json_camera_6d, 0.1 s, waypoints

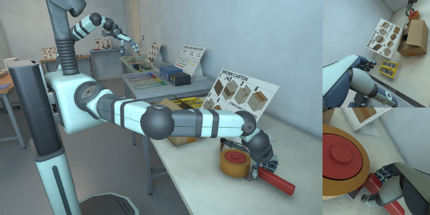R 343 225 664, 5 92 39, 82 -27 51, 48, tips 13 9 105, 18 69 106, 3 70 106, -10 70 102. L -191 -330 1151, 17 92 35, -96 8 25, 81, tips 13 10 103, 18 -90 104, 3 -90 105, -11 -90 102. Base. Camera 1282, -5 -92 -38
{"right": {"position": [0.343, 0.225, 0.664], "rotation": [-0.577, -0.295, 0.762, 0.815, -0.268, 0.514], "gripper": 0.048, "thumb": [0.013, 0.009, 0.105], "index": [0.018, 0.069, 0.106], "middle": [0.003, 0.070, 0.106], "ring": [-0.010, 0.070, 0.102]}, "left": {"position": [-0.191, -0.330, 1.151], "rotation": [-0.206, 0.384, -0.900, -0.964, 0.078, 0.254], "gripper": 0.081, "thumb": [0.013, 0.010, 0.103], "index": [0.018, -0.090, 0.104], "middle": [0.003, -0.090, 0.105], "ring": [-0.011, -0.090, 0.102]}, "base": [0.000, 0.000, 0.000]}

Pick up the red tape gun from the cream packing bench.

{"right": {"position": [0.343, 0.227, 0.665], "rotation": [-0.572, -0.290, 0.767, 0.818, -0.271, 0.508], "gripper": 0.047, "thumb": [0.013, 0.009, 0.105], "index": [0.018, 0.069, 0.106], "middle": [0.003, 0.070, 0.106], "ring": [-0.010, 0.070, 0.102]}, "left": {"position": [-0.192, -0.330, 1.152], "rotation": [-0.203, 0.383, -0.901, -0.965, 0.078, 0.251], "gripper": 0.081, "thumb": [0.014, 0.011, 0.103], "index": [0.018, -0.089, 0.104], "middle": [0.003, -0.089, 0.105], "ring": [-0.011, -0.090, 0.102]}, "base": [0.000, 0.000, 0.000]}
